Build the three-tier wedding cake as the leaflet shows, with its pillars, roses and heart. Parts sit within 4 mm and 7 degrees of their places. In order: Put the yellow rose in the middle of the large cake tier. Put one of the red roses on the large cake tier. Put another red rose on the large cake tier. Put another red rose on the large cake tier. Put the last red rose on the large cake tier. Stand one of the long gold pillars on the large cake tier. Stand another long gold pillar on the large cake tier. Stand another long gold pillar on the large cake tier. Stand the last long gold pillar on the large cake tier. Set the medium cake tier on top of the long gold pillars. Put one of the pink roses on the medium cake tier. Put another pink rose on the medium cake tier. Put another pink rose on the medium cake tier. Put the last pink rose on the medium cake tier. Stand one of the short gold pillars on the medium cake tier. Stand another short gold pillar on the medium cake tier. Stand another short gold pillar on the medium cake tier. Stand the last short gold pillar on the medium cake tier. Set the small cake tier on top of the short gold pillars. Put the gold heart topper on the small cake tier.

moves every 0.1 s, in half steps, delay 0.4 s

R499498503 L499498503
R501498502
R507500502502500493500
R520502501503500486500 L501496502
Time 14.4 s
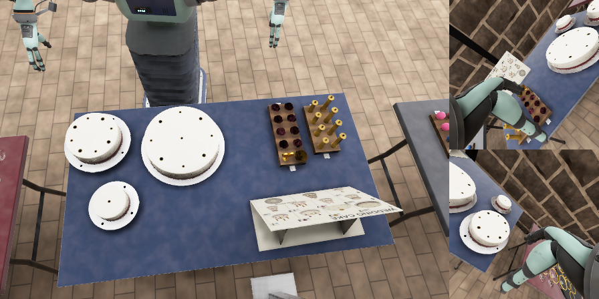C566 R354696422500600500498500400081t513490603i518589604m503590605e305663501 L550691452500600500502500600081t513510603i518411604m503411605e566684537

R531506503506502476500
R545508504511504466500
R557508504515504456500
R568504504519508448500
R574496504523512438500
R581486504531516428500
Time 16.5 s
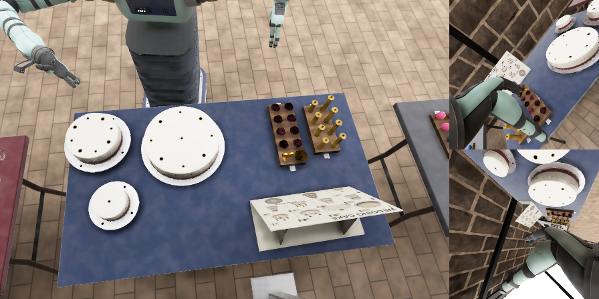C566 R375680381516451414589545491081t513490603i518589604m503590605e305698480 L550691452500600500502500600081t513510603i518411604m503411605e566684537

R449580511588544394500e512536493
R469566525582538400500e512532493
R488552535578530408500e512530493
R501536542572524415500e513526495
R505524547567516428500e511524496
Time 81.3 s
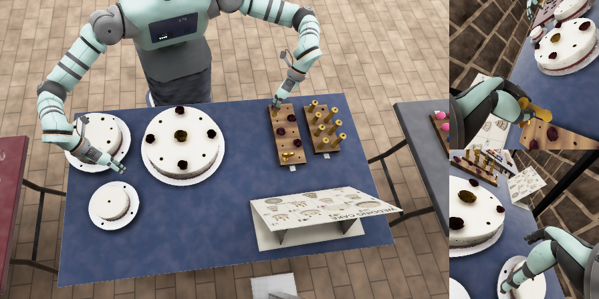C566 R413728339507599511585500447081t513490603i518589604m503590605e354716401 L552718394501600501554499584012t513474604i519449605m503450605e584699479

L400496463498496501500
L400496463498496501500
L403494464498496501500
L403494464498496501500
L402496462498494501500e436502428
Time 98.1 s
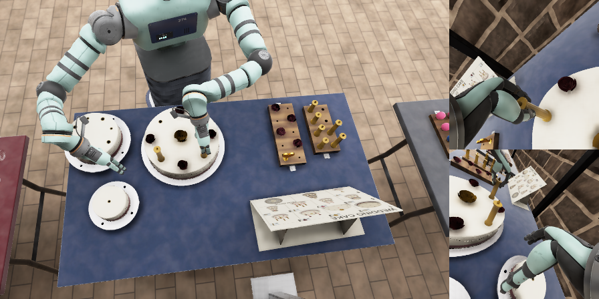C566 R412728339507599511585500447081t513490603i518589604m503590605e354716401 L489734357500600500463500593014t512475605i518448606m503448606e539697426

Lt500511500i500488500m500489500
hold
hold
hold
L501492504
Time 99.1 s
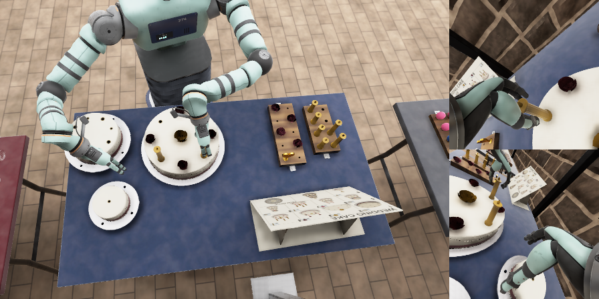C566 R412728339507599511585500447081t513490603i518589604m503590605e354716401 L489733357500600500463500593041t512487605i518434606m503434606e539696426

L598498527501484502500
L603506529500482500500e562514540
L603506529502482499500
L601506528502484499500
L601508528499484498500
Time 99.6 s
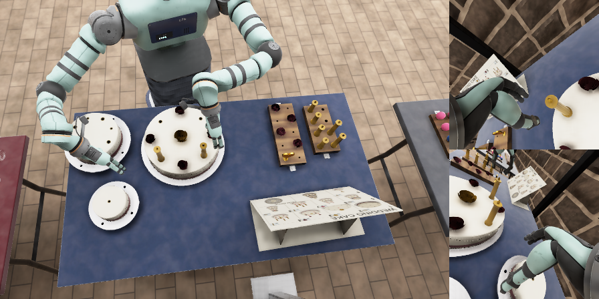C566 R412728339507599511585500447081t513490603i518589604m503590605e354716401 L504723361499600500455500589041t513487605i518434606m503434606e552691433

L601508530499482498500
L603506529502482499500
L602506527502484499500
L601506528500484500500
L601506530500482500500
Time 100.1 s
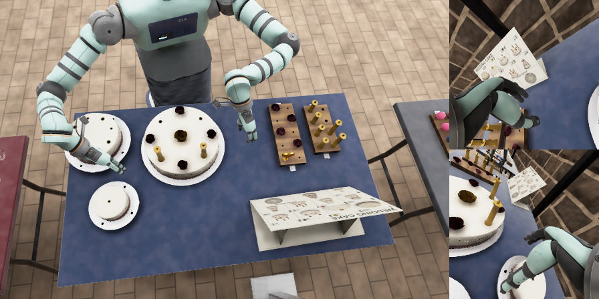C566 R412728339507599511585500447081t513490603i518589604m503590605e354716401 L533725368500600499441500581041t513487605i518434606m503434606e568693446

L601508530500482500500
L601508528500484500500
L601508528499484498500
L601506528499482498500
L601506528500482500500
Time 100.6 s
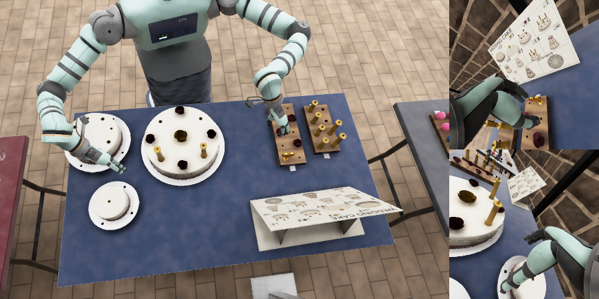C566 R412728339507599511585500447081t513490603i518589604m503590605e354716401 L561728376500600500429500570041t513487605i518434606m503434606e578693461

L601506528500484500500
L601506528499484498500
L601508528499482498500
L601506528499482498500
L601506528500484500500
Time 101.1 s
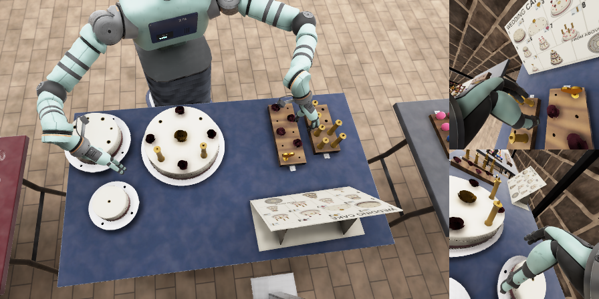C566 R412728339507599511585500447081t513490603i518589604m503590605e354716401 L589731383499600500418499558041t513487605i518434606m503434606e583693472

L594508528500484500500
L571518522499488498500
L541526512499492498500
L517516504
hold
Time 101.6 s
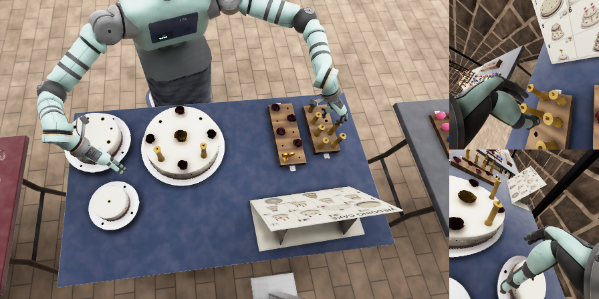C566 R413728339507599511585500447081t513490603i518589604m503590605e354716401 L618733390499600500410499544041t513487605i518434606m503434606e584694475

L497496503
hold
L499502503t500496500i500504500m500504500
L496522501t500494500i500506500m500506500
L496542500i500507500
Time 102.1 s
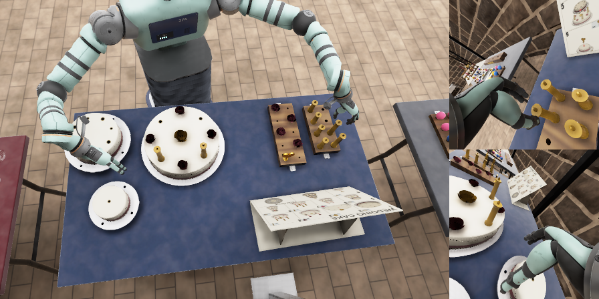C566 R413728339507599511585500447081t513490603i518589604m503590605e354716401 L626738392499600500408499539041t513487605i518434606m503434606e584696474

L498546501t500494499i500507499m500506499
L499540503t500495499i500507499m500506499
L497522503t500495500i500506500m500506500
Li500504500m500505500
L499496503t500497500i500505500m500505500
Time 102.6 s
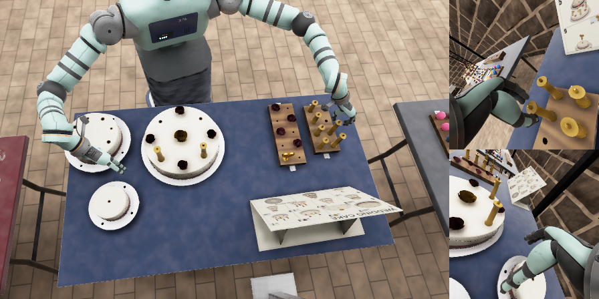C566 R413728339507599511585500447081t513490603i518589604m503590605e354716401 L626744392500600500408500539029t513482605i518440606m503440606e583699474

Lt500496500i500506500m500505500
Lt500495500m500505500
Lt500499500i499501500m500501500
Lt500492498i499504498m500501499
Lt501486495i499508496m500503498
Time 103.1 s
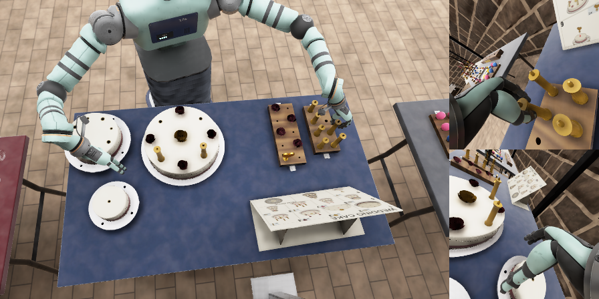C566 R413727339507599511585500447081t513490603i518589604m503590605e354716401 L626749392500600500408500539016t513477605i518448606m503448605e583700474

Lt501482494i499511496m501505498
Lt501484495m501505498
Lt501484495i499512496m501507497
L496496501
hold
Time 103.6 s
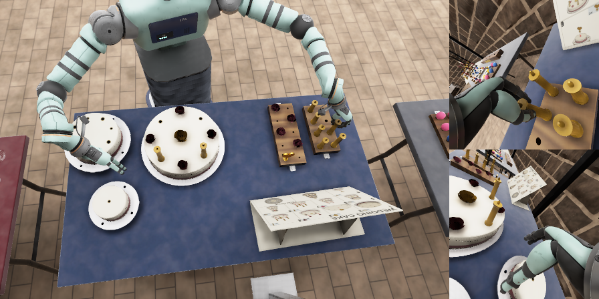C566 R413728339507599511585500447081t513490603i518589604m503590605e354716401 L626749392500600500408500539012t513474604i518450605m503449605e583700474

hold
hold
L499474503
L499446503
L497416503
L491398504500502500500
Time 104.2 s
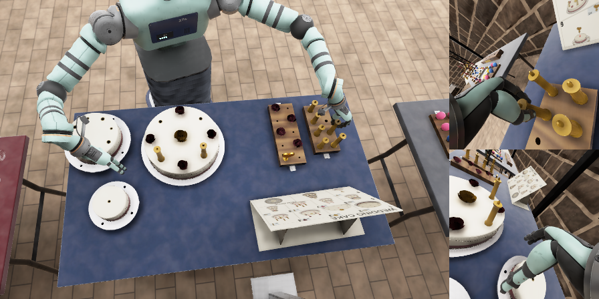C566 R413728339507599511585500447081t513490603i518589604m503590605e354716401 L625749392500600500408500539012t513475604i517450605m504449605e583700474

L471398502500504500500
L445412502500508500500e502460506
L420438503500514500500
L403466503502516499500
L394486502503518501500
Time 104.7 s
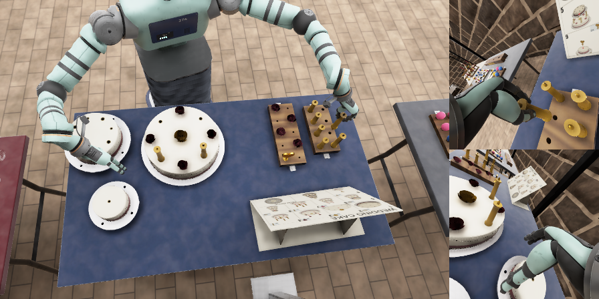C566 R413727339507599511585500447081t513490603i518589604m503590605e354716401 L624730392500600500408500540012t513475604i517451605m504449605e584692475

L389496502501518502500
L387498502501518502500
L388498504501518502500
L388498504501520502500
L387498502501520502500
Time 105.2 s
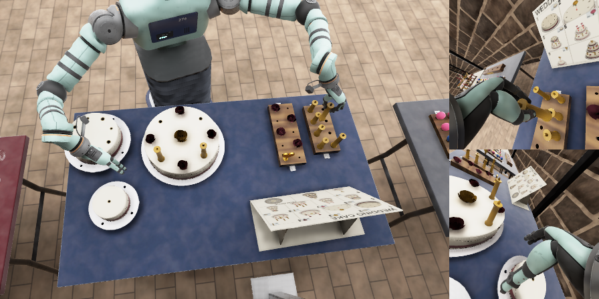C566 R413728339507599511585500447081t513490603i518589604m503590605e354716401 L600719392501600500415501553012t513475604i517451605m504449605e585686479

L387498502501518502500
L387498502499518503500
L387498502501518502500
L389498502501518502500
L389498502501520502500
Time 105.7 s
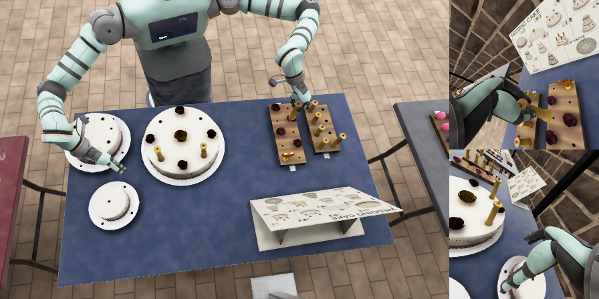C566 R412728339507599511585500447081t513490603i518589604m503590605e354716401 L569719393501600500426501567012t513475604i517451605m504449605e584686475

L390498503501520502500
L390496503501518502500
L390496503501518502500
L390496503501518502500
L392496503501518502500e446498433
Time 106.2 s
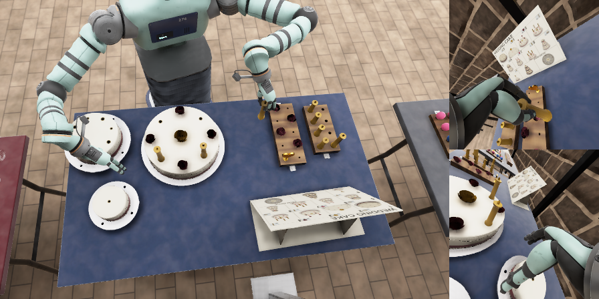C566 R412728339507599511585500447081t513490603i518589604m503590605e354716401 L539719393501600500439501579012t513475604i517451605m504449605e578684460

L393496505501518502500e441500435
L393498505498518501500
L393496505498518501500
L393496505501520502500
L392496503501520502500e421506451
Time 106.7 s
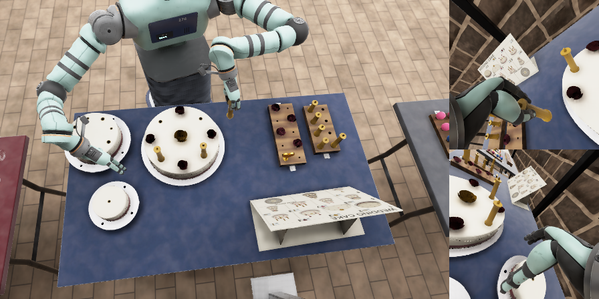C566 R412728339507599511585500447081t513490603i518589604m503590605e354716401 L508719393500600501453500588012t513475604i517451605m504449605e563681442

L394496502499518503500e415510456
L394496504499518503500e415510462
L393496505499518503500e415512468
L393496505499518503500e411516474
L398498502500518500500e414520482
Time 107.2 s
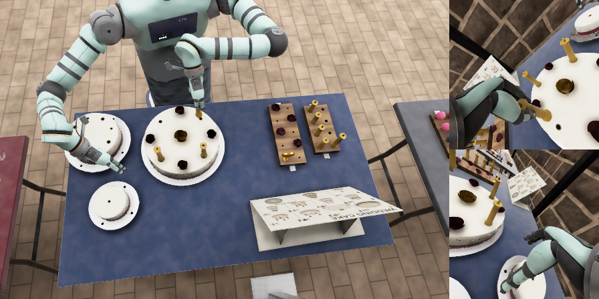C566 R412728339507599511585500447081t513490603i518589604m503590605e354716401 L477719393501600501469500595012t513475604i517451605m504449605e541678427

L424512503500514500500
L454522503499508503500
L479516502
L496504501499502503500
hold
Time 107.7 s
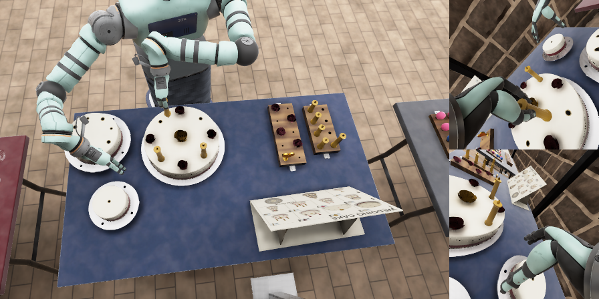C566 R412728339507599511585500447081t513490603i518589604m503590605e354716401 L448719393502600501485499599012t513475604i517451605m504449605e518681421

hold
hold
hold
L503496503
L505496502
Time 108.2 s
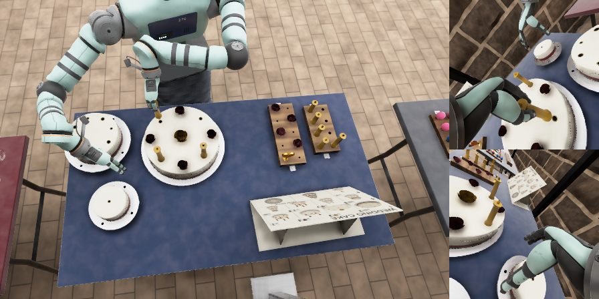C566 R412728339507599511585500447081t513490603i518589604m503590605e354716401 L444723393500600500488500599012t513475604i517451605m504449605e516683421

hold
hold
hold
L500520504
L498542505
L499540503
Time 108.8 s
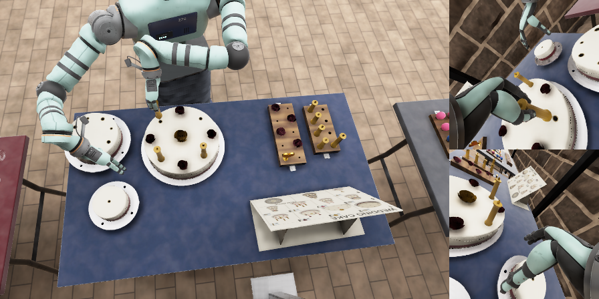C566 R412728339507599511585500447081t513490603i518589604m503590605e354716401 L444722393500600500488500599012t513475604i517451605m504449605e516683421

L501528502
L501522504
L500520504i500510496m500506497e500528500
L501512504
hold
